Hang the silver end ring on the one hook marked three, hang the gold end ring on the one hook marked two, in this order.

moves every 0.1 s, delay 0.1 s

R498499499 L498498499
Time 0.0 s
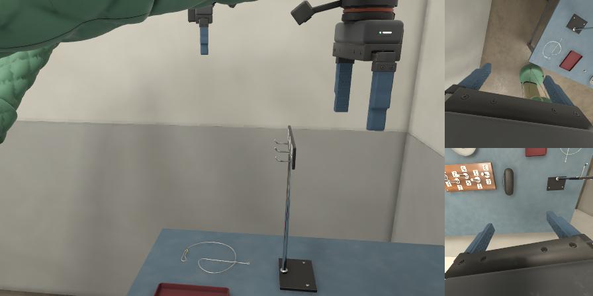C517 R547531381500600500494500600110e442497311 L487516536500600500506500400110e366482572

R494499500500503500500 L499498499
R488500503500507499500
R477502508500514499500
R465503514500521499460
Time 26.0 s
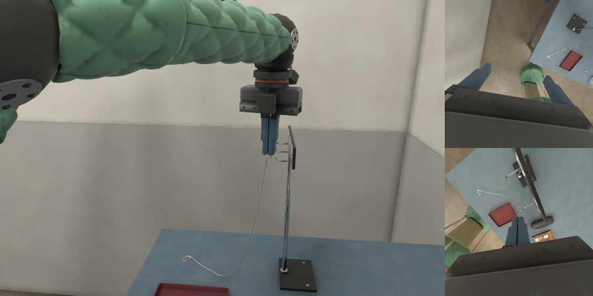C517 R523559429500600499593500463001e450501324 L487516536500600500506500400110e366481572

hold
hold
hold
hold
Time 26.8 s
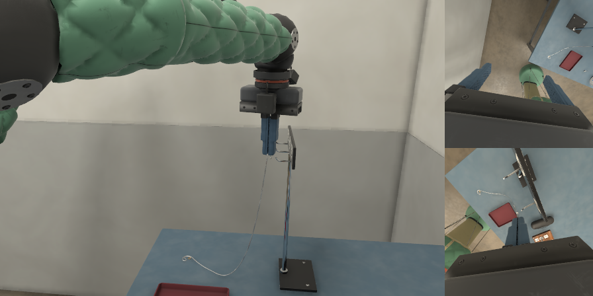C517 R523559429500600499593500463001e450501324 L487516536500600500506500400110e366481572

hold
hold
hold
hold
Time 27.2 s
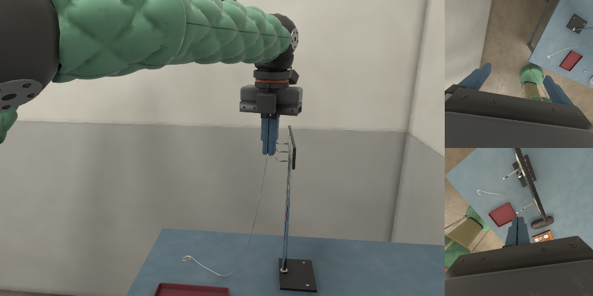C517 R523559429500600499593500463001e450501324 L487516536500600500506500400110e366481572

hold
hold
hold
hold
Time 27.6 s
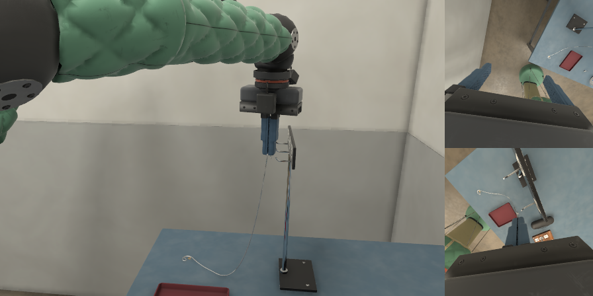C517 R523559429500600499593500463001e450501324 L487516536500600500506500400110e366481572

hold
hold
hold
hold
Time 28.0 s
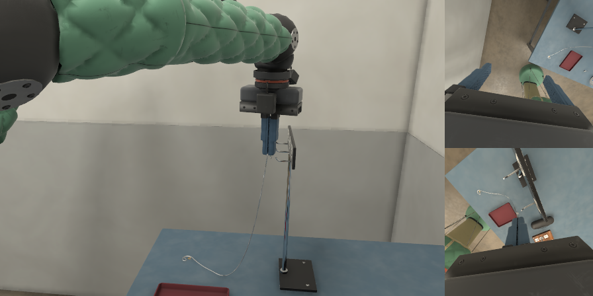C517 R523559429500600499593500463001e450501324 L487516536500600500506500400110e366481572

hold
hold
hold
hold
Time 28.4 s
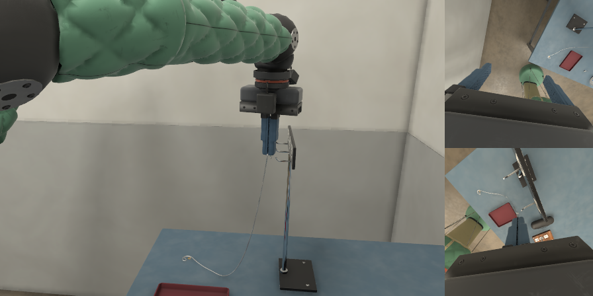C517 R523559429500600499593500463001e450501324 L487516536500600500506500400110e366481572

hold
hold
hold
hold
hold
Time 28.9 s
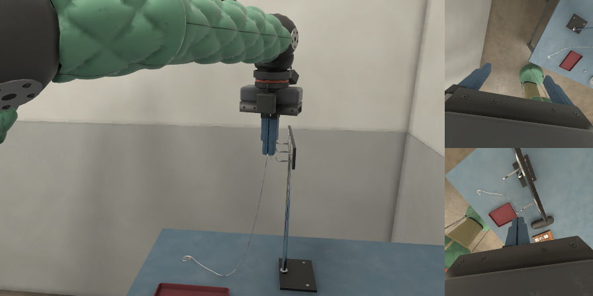C517 R523559429500600499593500463001e450501324 L487516536500600500506500400110e366481572

hold
hold
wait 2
R501499497
R502499497
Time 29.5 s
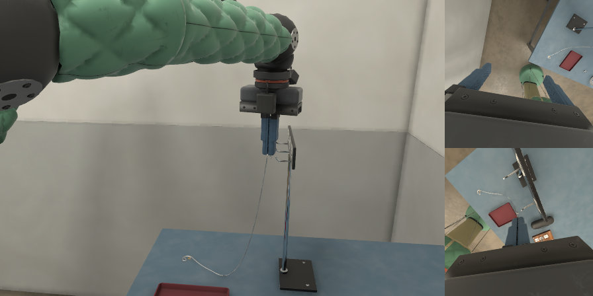C517 R523559429500600499593500463001e450501324 L487516536500600500506500400110e366481572

R503499498
R503499499
R502499500
R502498500
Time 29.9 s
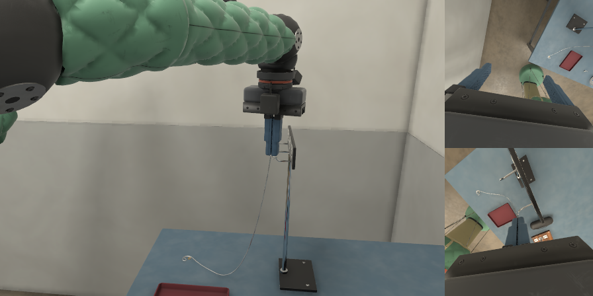C517 R525559428500600499593500463001e450501325 L487516536500600500506500400110e366481572

R502498500
R501499499
R501499499
R502499499
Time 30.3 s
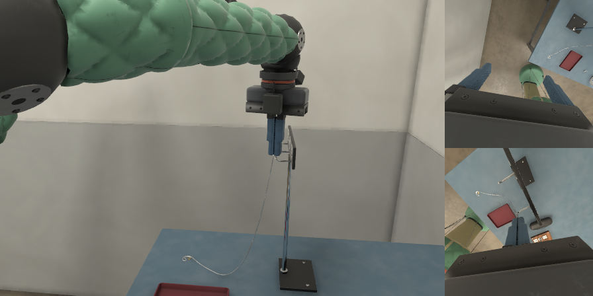C517 R526559429500600499593500463001e451502326 L487516536500600500506500400110e366481572

R502500500
R501501500
R501503498
R502504496
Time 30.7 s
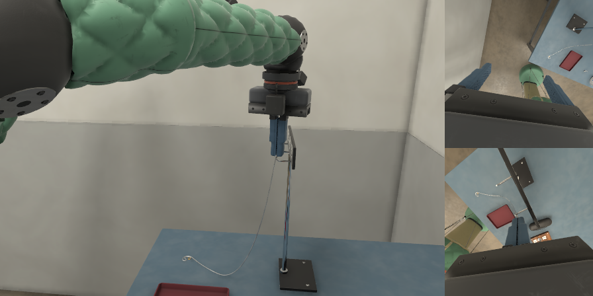C517 R527560429500600499593500463001e452503327 L487516536500600500506500400110e366481572

R501504494
R500504493e504505503
R499505494
R499505496
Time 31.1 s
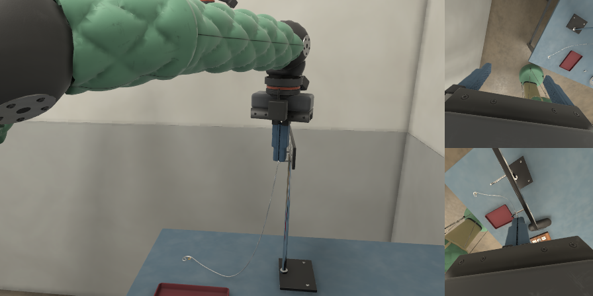C517 R528562427500600499593500463001e451503325 L487516536500600500506500400110e366481572

hold
hold
hold
hold
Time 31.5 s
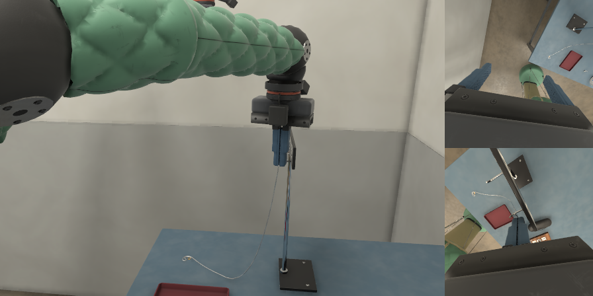C517 R528564427500600499593500463001e452504325 L487516536500600500506500400110e366481572

hold
hold
hold
hold
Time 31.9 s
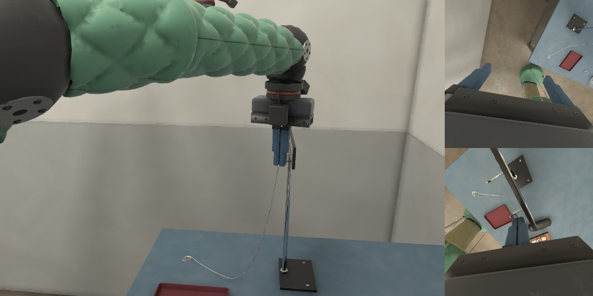C517 R528564427500600499593500463001e452504325 L487516536500600500506500400110e366481572

hold
R498499499
R498499499501500500508
hold
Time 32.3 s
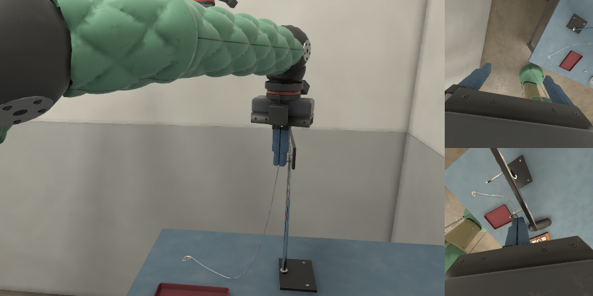C517 R528564427500600500593500463001e452504325 L487516536500600500506500400110e366481572

hold
hold
hold
hold
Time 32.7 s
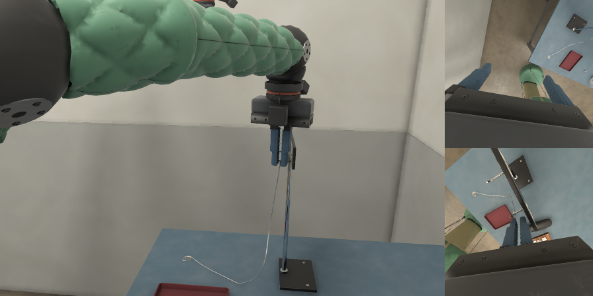C517 R528564427500600500593500463007e452504324 L487516536500600500506500400110e366481572

hold
hold
hold
hold
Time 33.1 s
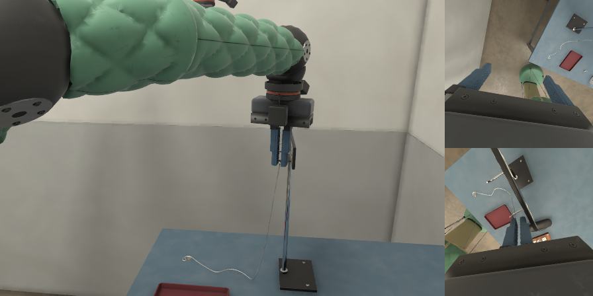C517 R528564427500600500593500463007e452504324 L487516536500600500506500400110e366481572

hold
hold
hold
hold
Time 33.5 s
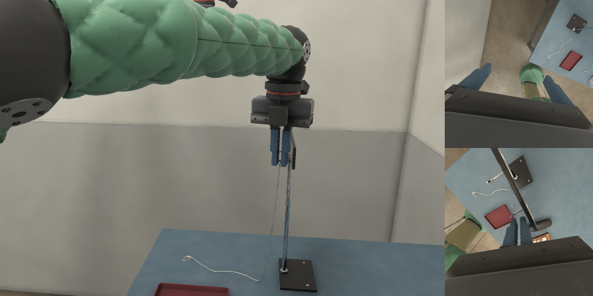C517 R528564427500600500593500463007e452504324 L487516536500600500506500400110e366481572

hold
hold
hold
hold
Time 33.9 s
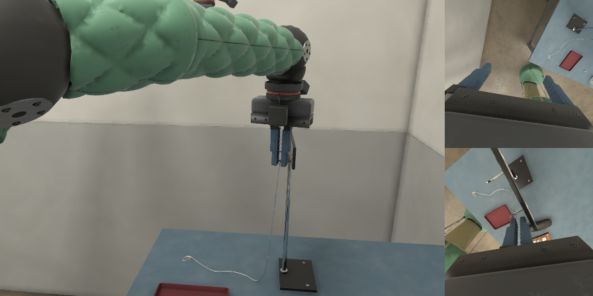C517 R528564427500600500593500463007e452504324 L487516536500600500506500400110e366481572

hold
hold
hold
hold
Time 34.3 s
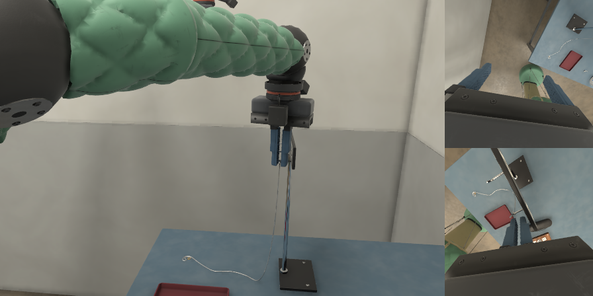C517 R528564427500600500593500463007e452504324 L487516536500600500506500400110e366481572

hold
hold
hold
hold
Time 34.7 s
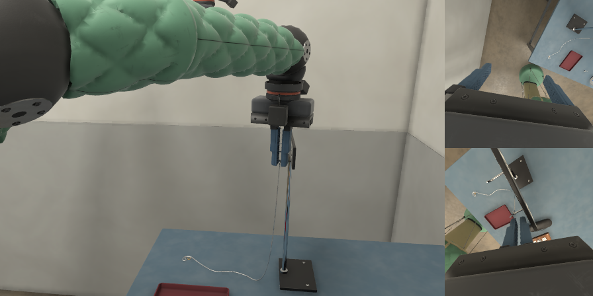C517 R528564427500600500593500463007e452504324 L487516536500600500506500400110e366481572

hold
hold
R498498498
R492497498
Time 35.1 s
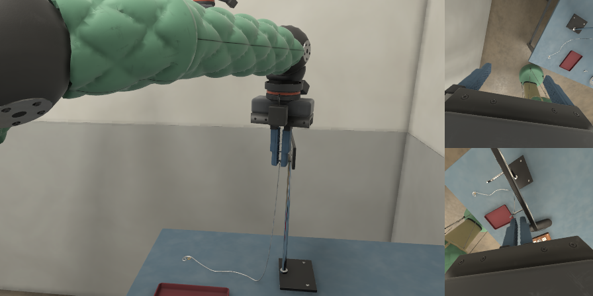C517 R528564427500600500593500463007e452504324 L487516536500600500506500400110e366481572

R484495498
R471493498
R460495500500499500500e493493492
R458508507500492500500e497498496
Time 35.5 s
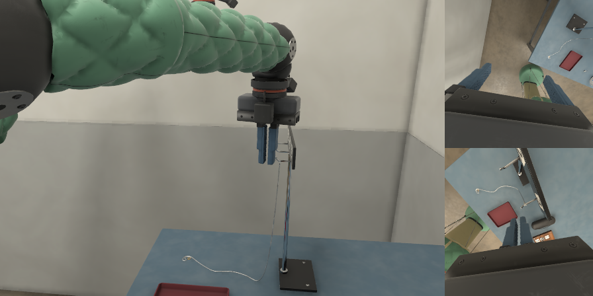C517 R517562427500600500593500463007e448500319 L487516536500600500506500400110e366481572

R462524514500485500505
R472537519500482500500
R480543522500480500500
R483544523500479501500e521524518
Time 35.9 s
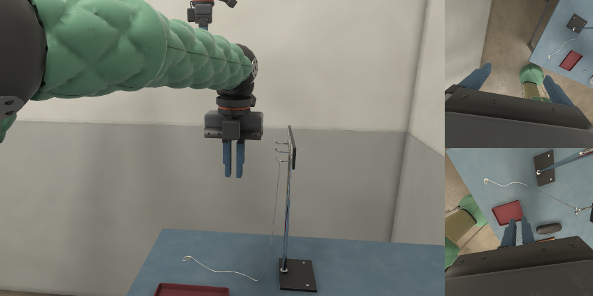C517 R505574433501600500599499484012e449503319 L487516536500600500506500400110e366482572

R482544523500479501500e520524520
R482543522500479500500e520525521
R482543522500479499500e520527521
R483544522500479500500e520529522
